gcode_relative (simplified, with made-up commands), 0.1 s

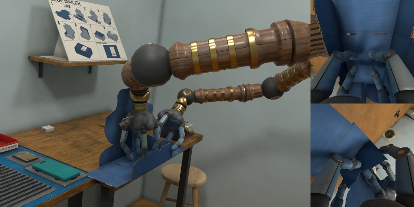R 689 -76 848, 1 79 -61, 2 61 79, 11, tips 0 -17 170, 76 4 180, 0 14 167, -85 2 183. L 688 58 834, -11 -6 -99, 73 68 -12, 49, tips 0 39 183, 30 0 179, 1 -30 179, -33 6 179. Base. Camera 78 1113 1309, 47 -86 -21, -86 -50 11

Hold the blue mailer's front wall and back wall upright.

T1 G91 G1 X0.0 Y0.0 Z0.0 A0.0 B0.0 C0.0 S11.3
T2 G91 G1 X-4.6 Y4.5 Z19.6 A-0.1 B-2.0 C0.2 S49.9
T2 M100 (thumb) 0.0 -5.7 -2.1
M100 (base) 0.2 0.1 0.0
